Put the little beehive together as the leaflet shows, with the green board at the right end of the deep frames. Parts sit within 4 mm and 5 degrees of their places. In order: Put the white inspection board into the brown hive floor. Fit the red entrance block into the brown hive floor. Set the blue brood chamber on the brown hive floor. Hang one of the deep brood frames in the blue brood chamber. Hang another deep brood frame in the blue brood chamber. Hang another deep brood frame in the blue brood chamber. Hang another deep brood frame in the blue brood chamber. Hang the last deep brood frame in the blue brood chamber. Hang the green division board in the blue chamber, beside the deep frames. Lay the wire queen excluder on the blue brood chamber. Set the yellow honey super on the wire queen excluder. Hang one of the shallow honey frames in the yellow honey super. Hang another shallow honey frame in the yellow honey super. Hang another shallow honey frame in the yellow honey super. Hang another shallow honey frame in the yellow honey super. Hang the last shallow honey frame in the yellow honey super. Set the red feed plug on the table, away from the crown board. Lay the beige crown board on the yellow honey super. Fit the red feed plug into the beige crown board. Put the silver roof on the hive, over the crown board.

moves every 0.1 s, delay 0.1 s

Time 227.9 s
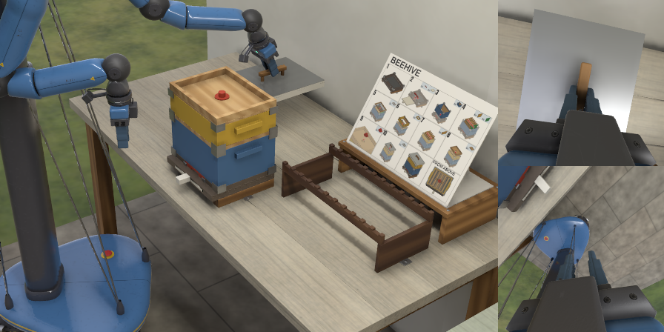C533 R416787727501600499506499400028e336736725 L525802871534591523557500418018e428729844

L495468488500506499500
L493457482500507500500
L492451479501508500500
L492448478501509499500
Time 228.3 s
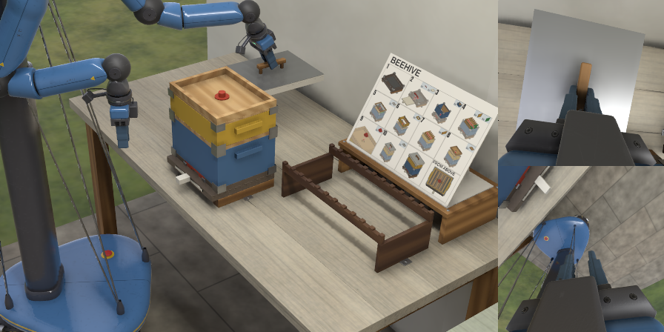C533 R416787727501600499506499400028e336736725 L523791866535591520551499414018e423733842

L492449479500509500500
L492449479500509500500
L492449478500510499500
L490453474500512499500
